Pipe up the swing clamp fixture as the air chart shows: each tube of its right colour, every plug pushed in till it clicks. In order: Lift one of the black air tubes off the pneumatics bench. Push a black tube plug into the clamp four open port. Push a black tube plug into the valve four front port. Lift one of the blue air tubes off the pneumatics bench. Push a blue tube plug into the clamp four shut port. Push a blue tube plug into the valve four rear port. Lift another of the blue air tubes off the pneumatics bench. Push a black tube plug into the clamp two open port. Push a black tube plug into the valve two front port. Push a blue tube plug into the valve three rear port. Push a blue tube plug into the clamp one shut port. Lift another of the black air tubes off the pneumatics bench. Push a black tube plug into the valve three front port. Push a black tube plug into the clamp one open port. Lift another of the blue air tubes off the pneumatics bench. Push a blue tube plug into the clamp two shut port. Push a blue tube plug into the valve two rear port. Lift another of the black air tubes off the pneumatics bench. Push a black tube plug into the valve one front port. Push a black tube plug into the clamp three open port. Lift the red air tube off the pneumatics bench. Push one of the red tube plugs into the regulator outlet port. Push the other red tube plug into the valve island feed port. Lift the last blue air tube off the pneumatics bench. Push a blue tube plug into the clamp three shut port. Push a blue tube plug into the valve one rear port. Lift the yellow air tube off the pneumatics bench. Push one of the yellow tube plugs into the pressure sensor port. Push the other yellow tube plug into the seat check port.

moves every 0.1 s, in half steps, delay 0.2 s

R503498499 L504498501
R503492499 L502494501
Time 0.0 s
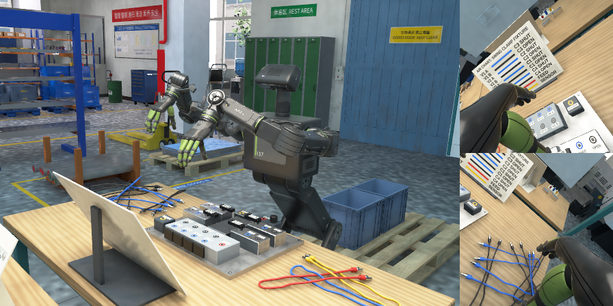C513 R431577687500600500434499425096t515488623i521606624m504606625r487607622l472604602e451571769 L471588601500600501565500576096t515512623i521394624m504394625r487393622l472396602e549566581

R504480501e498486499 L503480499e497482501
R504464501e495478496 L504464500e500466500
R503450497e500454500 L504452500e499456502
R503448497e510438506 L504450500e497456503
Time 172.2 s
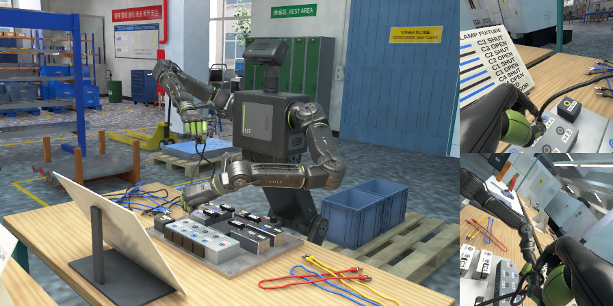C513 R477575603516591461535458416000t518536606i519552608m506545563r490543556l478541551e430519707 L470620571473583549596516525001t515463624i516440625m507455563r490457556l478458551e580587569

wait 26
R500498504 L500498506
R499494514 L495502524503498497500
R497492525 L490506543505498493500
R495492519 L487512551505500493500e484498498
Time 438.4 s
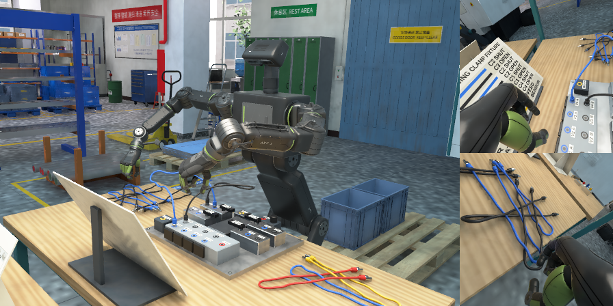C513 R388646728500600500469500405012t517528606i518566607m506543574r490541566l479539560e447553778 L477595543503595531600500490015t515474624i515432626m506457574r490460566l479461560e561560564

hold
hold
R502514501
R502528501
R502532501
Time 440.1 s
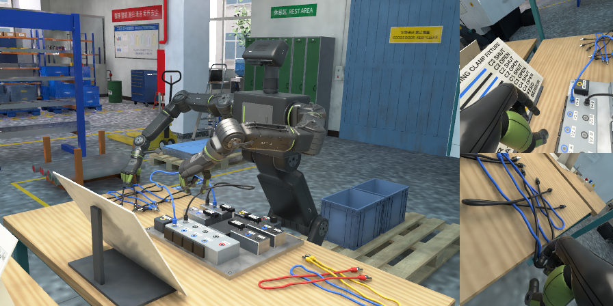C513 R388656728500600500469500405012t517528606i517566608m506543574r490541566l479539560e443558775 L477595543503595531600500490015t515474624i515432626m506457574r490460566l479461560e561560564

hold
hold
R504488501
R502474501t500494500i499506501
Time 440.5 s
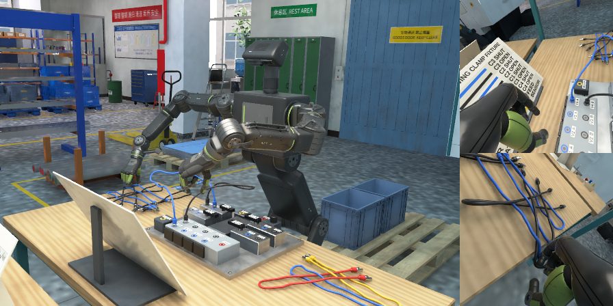C513 R388657728500600500469500405012t517528606i517566608m506543574r490541566l479539560e443558775 L477595543503595531600500490015t515474624i515432626m506457574r490460566l479461560e561560564

R504460501t499491502i498510501
R507454505t500496500i499508500
R506454511t498489504i498515505
R506460513t498490506i499510506
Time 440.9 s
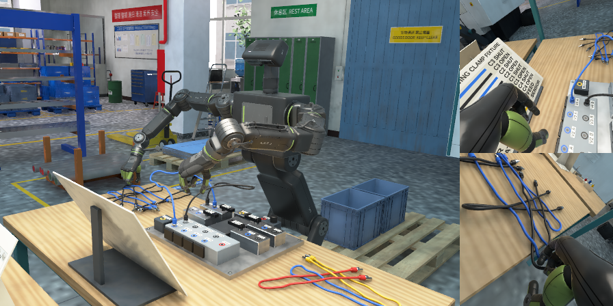C513 R388651729500600500469500405022t517521607i516573609m506543574r490541566l479539560e446554777 L477595543503595531600500490015t515474624i515432626m506457574r490460566l479461560e561560564

R505474510i499506504
R504486506
hold
hold
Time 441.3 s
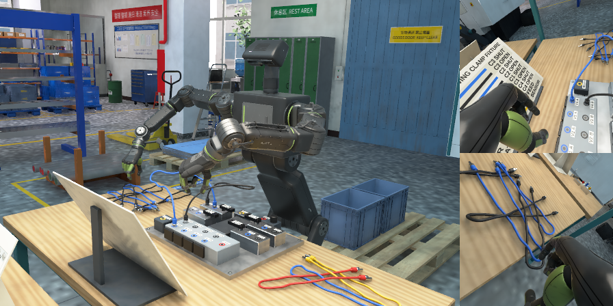C513 R389644731500600500469500405037t515511613i515583614m506543574r490541566l479539560e449551780 L477595543503595531600500490015t515474624i515432626m506457574r490460566l479461560e561560564

hold
hold
R506500513t500498503i500504506
R510502523t500493510i500508511
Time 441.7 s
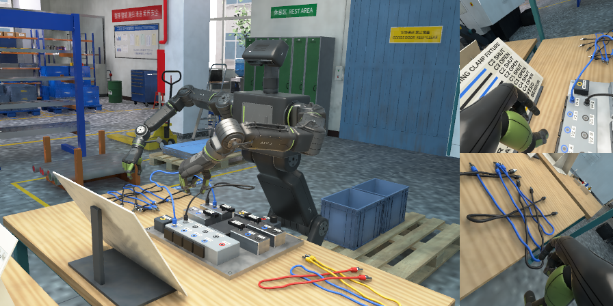C513 R389644731500600500469500405037t515511613i515583614m506543574r490541566l479539560e449551780 L477595543503595531600500490015t515474624i515432626m506457574r490460566l479461560e561560564

R508506518t500492510
R504510506t500496506
R503516499t503499502
R502520501t502499501
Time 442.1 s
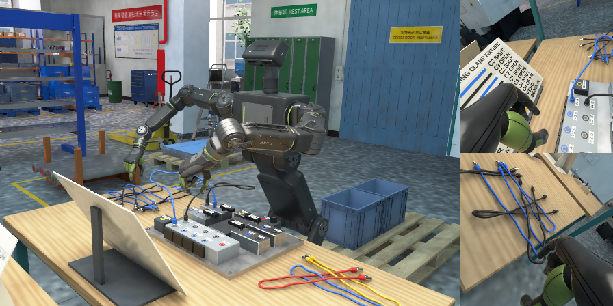C513 R390646735500600500469500405050t515503624i515591625m506543574r490541566l479539560e449551780 L477595543503595531600500490015t515474624i515432626m506457574r490460566l479461560e561560564

R504522501
R504522501t498499500
R505522504t498499500
R503520508
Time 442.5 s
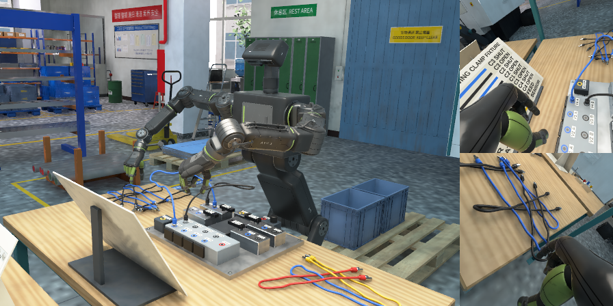C513 R390650735500600500469500405050t517502625i515591625m506543574r490541566l479539560e447553779 L477595543503595531600500490015t515474624i515432626m506457574r490460566l479461560e561560564

R503512508
R503504503
Ri501498501
hold
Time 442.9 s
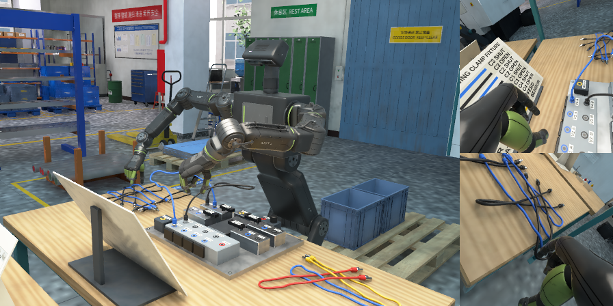C513 R390654735500600500469500405052t515502625i515593625m506543574r490541566l479539560e446554778 L477595543503595531600500490015t515474624i515432626m506457574r490460566l479461560e561560564

Ri501497501
hold
Ri500496501
R504500501
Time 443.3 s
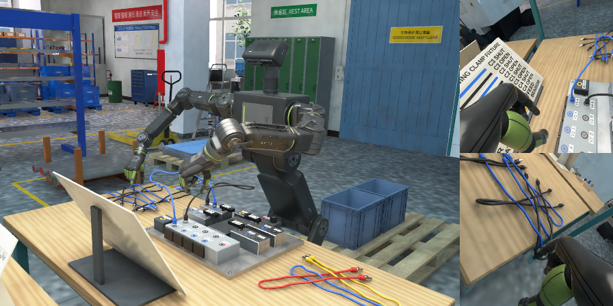C513 R390654735500600500469500405052t515502625i515593625m506543574r490541566l479539560e446554778 L477595543503595531600500490015t515474624i515432626m506457574r490460566l479461560e561560564

hold
Ri500496500
hold
hold
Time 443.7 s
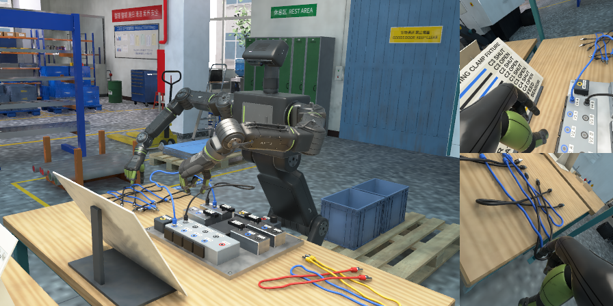C513 R390654735500600500469500405051t515502625i515592626m506543574r490541566l479539560e446554778 L477595543503595531600500490015t515474624i515432626m506457574r490460566l479461560e561560564

hold
hold
hold
hold
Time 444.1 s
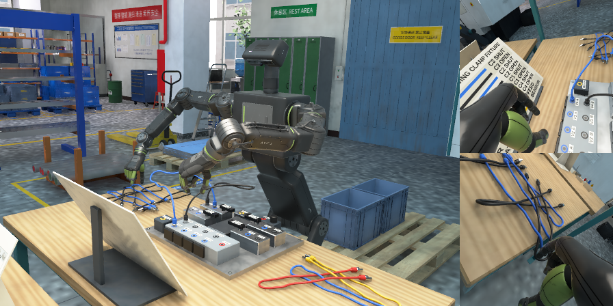C513 R390654735500600500469500405051t515502625i515591626m506543574r490541566l479539560e446554778 L477595543503595531600500490015t515474624i515432626m506457574r490460566l479461560e561560564

hold
hold
hold
Ri500498500
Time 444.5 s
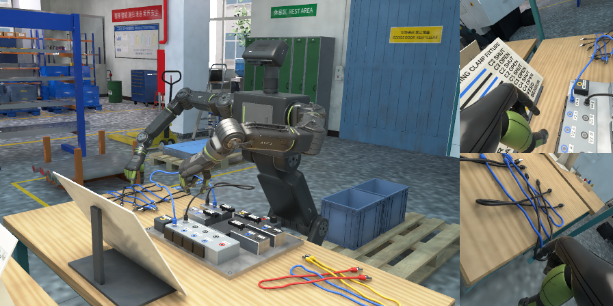C513 R390654735500600500469500405051t515502625i515591626m506543574r490541566l479539560e446554778 L477595543503595531600500490015t515474624i515432626m506457574r490460566l479461560e561560564

hold
hold
Ri501498500
hold
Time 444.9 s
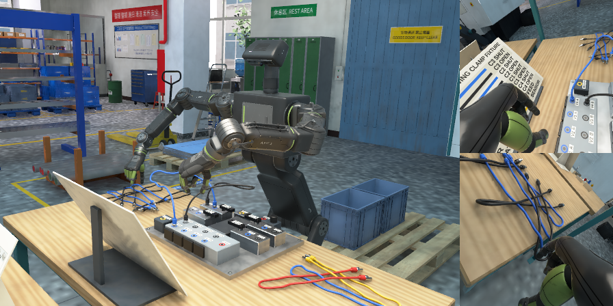C513 R390654735500600500469500405051t515502625i515591625m506543574r490541566l479539560e446554778 L477595543503595531600500490015t515474624i515432626m506457574r490460566l479461560e561560564

hold
hold
hold
hold
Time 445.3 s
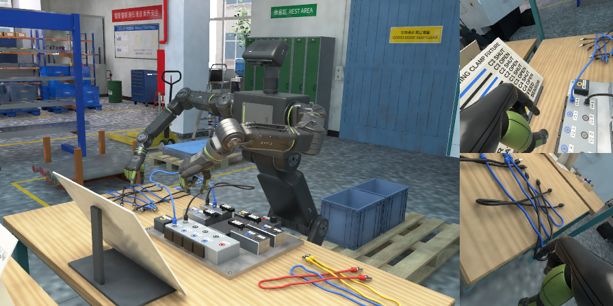C513 R390654736500600500469500405051t515502625i515591625m506543574r490541566l479539560e446554778 L477595543503595531600500490015t515474624i515432626m506457574r490460566l479461560e561560564

hold
hold
Ri500499501
hold
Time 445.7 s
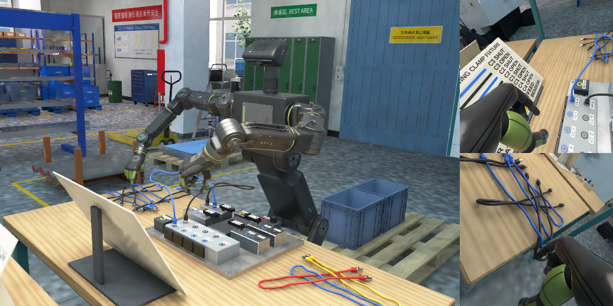C513 R390654736500600500469500405051t515502625i515591625m506543574r490541566l479539560e446554778 L477595543503595531600500490015t515474624i515432626m506457574r490460566l479461560e561560564

R504500506
R503500510
R504500512i500497500
R504500512
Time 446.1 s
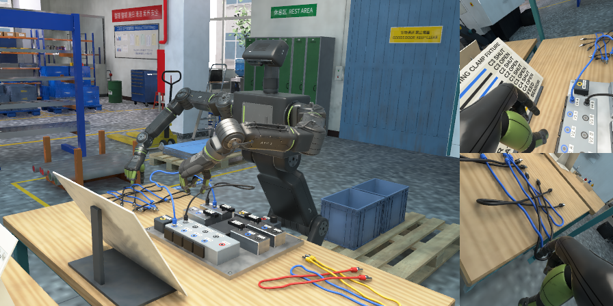C513 R391654737500600500469500405052t515502625i515593626m506543574r490541566l479539560e446554778 L477595543503595531600500490015t515474624i515432626m506457574r490460566l479461560e561560564

R501498513
R502498511
R503498508
Ri500497500
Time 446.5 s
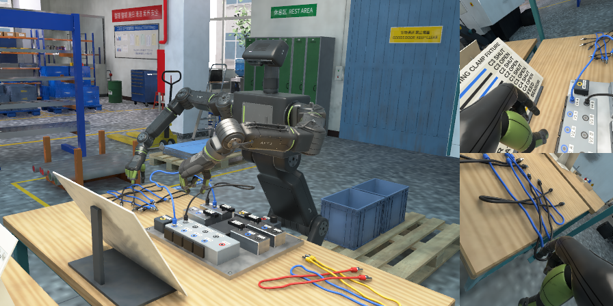C513 R391654739500600500469500405051t515502625i515592625m506543574r490541566l479539560e447554778 L477595543503595531600500490015t515474624i515432626m506457574r490460566l479461560e561560564

hold
hold
Ri501498500
hold
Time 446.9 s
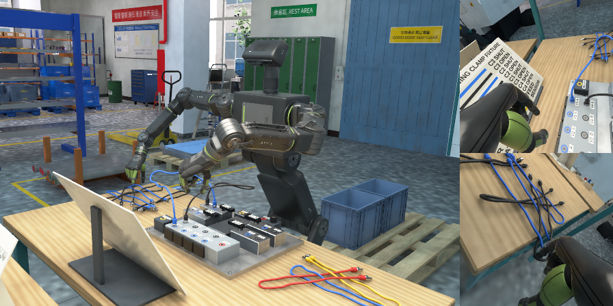C513 R391654739500600500469500405051t515502625i515591625m506543574r490541566l479539560e447554778 L477595543503595531600500490015t515474624i515432626m506457574r490460566l479461560e561560564

hold
hold
hold
Ri500499501
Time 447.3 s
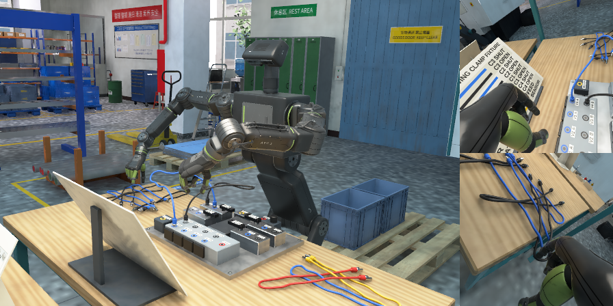C513 R391654739500600500469500405051t515502625i515591625m506543574r490541566l479539560e447554778 L477595543503595531600500490015t515474624i515432626m506457574r490460566l479461560e561560564

R503496499
R504494495
R508490490i500499500
R510488487
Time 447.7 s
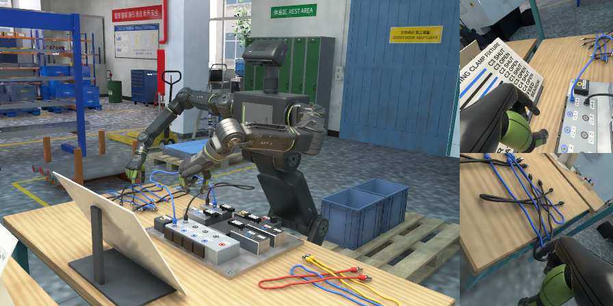C513 R391654739500600500469500405051t515502625i515591626m506543574r490541566l479539560e447554779 L477595543503595531600500490015t515474624i515432626m506457574r490460566l479461560e561560564

R511486483
R512484481i500502500
R512482481
R512484481i500503500
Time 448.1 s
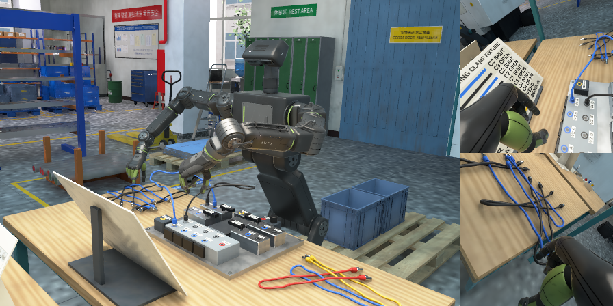C513 R392652736500600500469500405050t515502625i515589626m506543574r490541566l479539560e448552780 L477595543503595531600500490015t515474624i515432626m506457574r490460566l479461560e561560564

R512484481i500503499
R514486482
R512488481
R512494481i501502500
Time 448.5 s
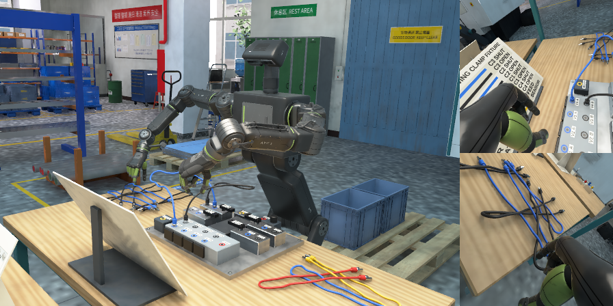C513 R394649732500600500469500405051t515502625i515591625m506543574r490541566l479539560e450551780 L477595543503595531600500490015t515474624i515432626m506457574r490460566l479461560e561560564

R512496481
R512498481
R512498481
R511496483
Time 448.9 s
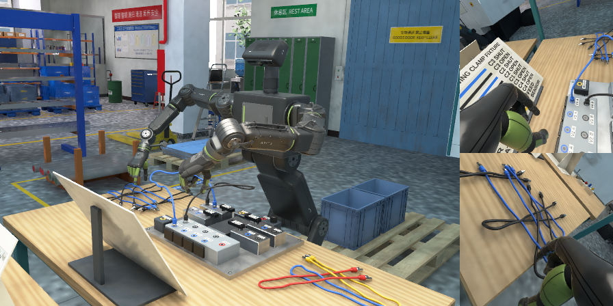C513 R396648728500600500469500405052t515502625i515592625m506543574r490541566l479539560e449550780 L477595543503595531600500490015t515474624i515432626m506457574r490460566l479461560e561560564

R510496485i500501500
R507498492
Ri500501500
hold
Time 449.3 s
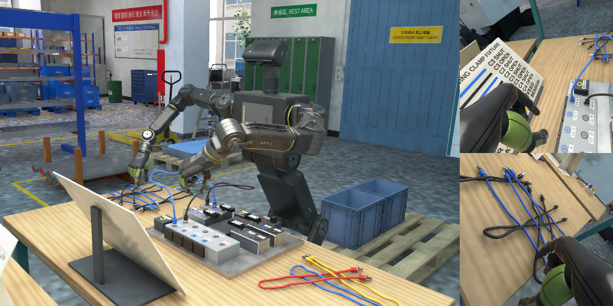C513 R398648725500600500469500405051t515502625i515592625m506543574r490541566l479539560e449550780 L477595543503595531600500490015t515474624i515432626m506457574r490460566l479461560e561560564

hold
hold
hold
hold
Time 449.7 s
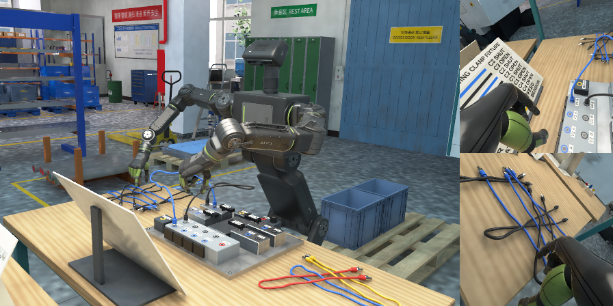C513 R398648725500600500469500405051t515502625i515592625m506543574r490541566l479539560e449550780 L477595543503595531600500490015t515474624i515432626m506457574r490460566l479461560e561560564

R504498500
hold
hold
R502486501t500501500i500498498
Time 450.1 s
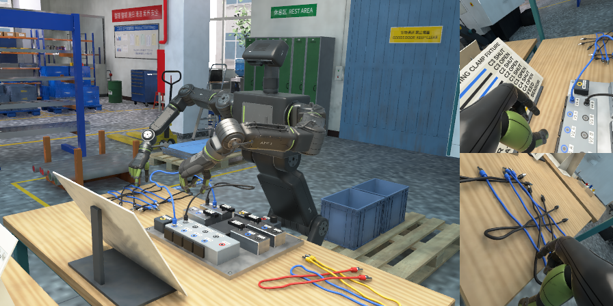C513 R398648725500600500469500405051t515502625i515592625m506543574r490541566l479539560e449550780 L477595543503595531600500490015t515474624i515432626m506457574r490460566l479461560e561560564

R502474501500502500500t501505496i500492489
R500480500500512500500t501509490i501487482
R498494499500524500500t501512483i501489485
R498502499500530500500t500510486i501490493
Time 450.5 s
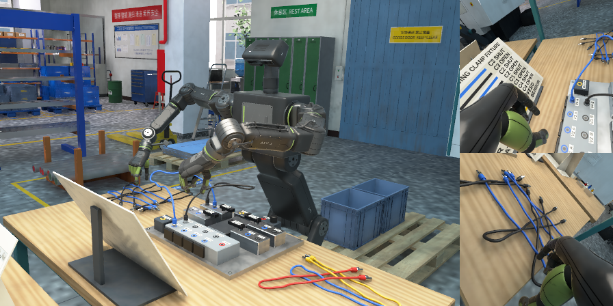C513 R398645725500600500465500406040t516508621i515581615m506543574r490541566l479539560e450548781 L477595543503595531600500490015t515474624i515432626m506457574r490460566l479461560e561560564

R497504501502532501500t500511492i501490499
R497502501502532501500t501510497i501495500
R498502499499532502500t501510499i500495500
R497500501499528502500t500498499i500499499
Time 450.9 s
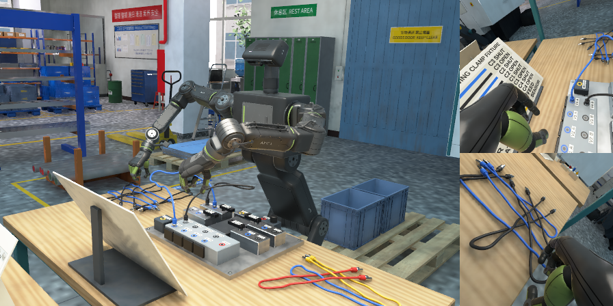C513 R397646725500600501442501419018t517523607i517570608m506543574r490541566l479539560e450545780 L477595543503595531600500490015t515474624i515432626m506457574r490460566l479461560e561560564

R499498502500522500500t500498499i501496498m500500498r500500498l500500498
R500500500500518500500t501500500i500498500m499500500r500499500l500499500
R503506499500512500500t500503500m500500501
R502512501t500504500m500500501r500500501l500500501
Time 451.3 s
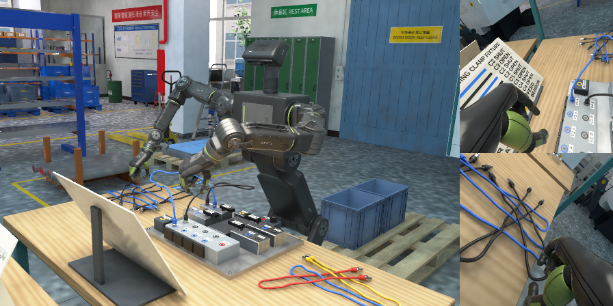C513 R396647724500600500430500429016t517524606i517566607m506543574r490540566l479539559e445538774 L477595543503595531600500490015t515474624i515432626m506457574r490460566l479461560e561560564

R502516501t500501500i500499500e488510491
R504520501t500503499i501496499m500500498r500501498l500501499e488512491
R504520501t500501500i500499500m500501500r500500499l500500499e493518497
R502516501t500503499i500497499m500500499r500500499l500500499
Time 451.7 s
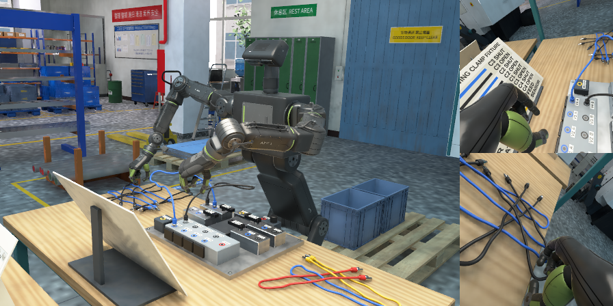C513 R396651724500600500429500430013t517527606i518565607m506543574r490541566l479539559e442540772 L477595543503595531600500490015t515474624i515432626m506457574r490460566l479461560e561560564

R504510501t500500501i499502501m500500501r500500501l500500501
Rr500500501
hold
hold
